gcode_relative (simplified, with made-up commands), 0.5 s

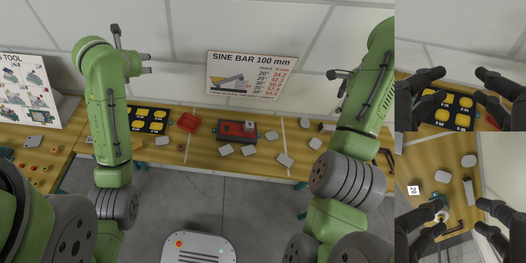R 565 -399 250, 18 -24 -95, 95 -19 23, 40, tips 18 -28 147, 18 28 147, -18 27 147, -18 -28 147. L 574 276 314, 76 16 -63, 21 -98 0, 37, tips 18 26 147, 18 -27 146, -18 -26 147, -18 27 147. Base. Camera 101 9 717, 53 8 -84, 14 -99 0

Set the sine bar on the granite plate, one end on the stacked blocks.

T1 G91 G1 X49.8 Y-83.9 Z-42.2 A-0.2 B7.1 C8.6 S40.4
T2 G91 G1 X0.1 Y-0.3 Z0.0 A0.0 B0.0 C0.0 S36.8
